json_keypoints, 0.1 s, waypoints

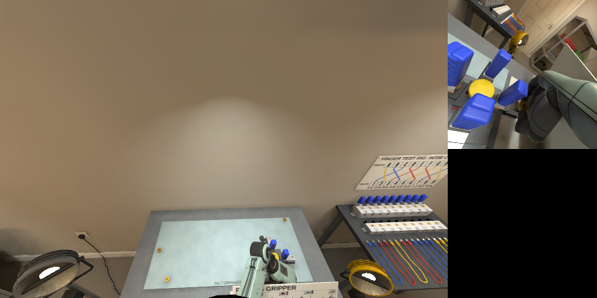R 370 -243 112, -14 2 -99, -18 -98 0, 8, tips 19 37 129, 26 74 131, 8 53 89, -13 49 79. Base. Camera 116 7 1071, 80 5 -60, 7 -100 0
{"arm": {"points": [386.1, -246.0, 230.4, 372.4, -229.6, 111.5, 367.3, -257.2, 111.6], "thumb": [18.6, 36.6, 129.2], "index": [26.3, 74.2, 130.9], "middle": [8.3, 53.5, 89.2], "ring": [-13.4, 49.0, 79.1]}, "base": [0.0, 0.0, 0.000]}

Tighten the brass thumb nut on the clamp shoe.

{"arm": {"points": [387.5, -247.1, 230.3, 374.4, -227.4, 111.3, 368.1, -261.4, 111.4], "thumb": [23.3, 31.8, 128.9], "index": [24.0, 79.5, 131.0], "middle": [8.3, 53.4, 88.9], "ring": [-13.4, 49.0, 77.8]}, "base": [0.1, 0.0, 0.000]}
